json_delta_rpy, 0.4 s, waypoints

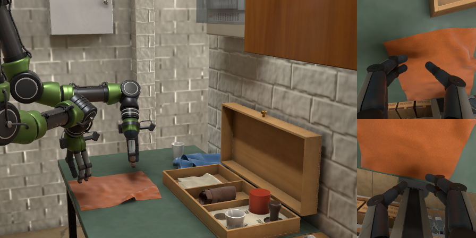R 302 71 75, 8 -1 -100, 33 -94 3, 36, tips 0 -27 146, 12 26 146, -12 26 147. L 502 147 79, 6 2 -100, -28 -96 -3, 36, tips 0 27 146, 12 -26 147, -12 -26 147. Base. Camera 101 -1365 586, 34 91 -23, 94 -35 0

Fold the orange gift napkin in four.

{"right": {"position": {"x": 6.8, "y": 28.6, "z": -22.8}, "rotation": {"roll": -1.1, "pitch": 3.9, "yaw": -18.7}, "grip": 0.29, "thumb": {"thumb_x": 0.0, "thumb_y": -0.1, "thumb_z": 0.0}, "index": {"index_x": 0.0, "index_y": 0.1, "index_z": -0.1}, "middle": {"middle_x": 0.0, "middle_y": 0.1, "middle_z": -0.1}}, "left": {"position": {"x": 38.6, "y": -41.7, "z": -26.9}, "rotation": {"roll": 0.2, "pitch": 2.9, "yaw": 16.6}, "thumb": {"thumb_x": 0.0, "thumb_y": 0.1, "thumb_z": 0.0}, "index": {"index_x": 0.0, "index_y": -0.1, "index_z": -0.1}, "middle": {"middle_x": 0.0, "middle_y": -0.1, "middle_z": -0.1}}, "base": {"forward": 0.1, "left": -0.1, "turn_left": 0.0}}
